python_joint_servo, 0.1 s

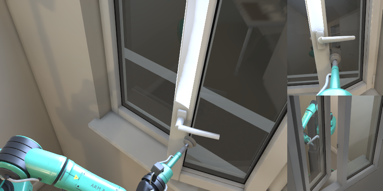R joints 110 36 3 80 -76 -68 57, 78 -678 1423, 70 -71 1, -71 -70 1, 40. Torso joints 877. Camera -402 -476 2130, 70 -7 -71, -10 -99 1
arm.servo_j([1.912, 0.626, 0.057, 1.403, -1.327, -1.183, 0.998])
arm.gripper.move(0.040)
torso.move(0.877)

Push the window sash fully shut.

arm.servo_j([1.915, 0.551, 0.087, 1.500, -1.331, -1.217, 0.948])
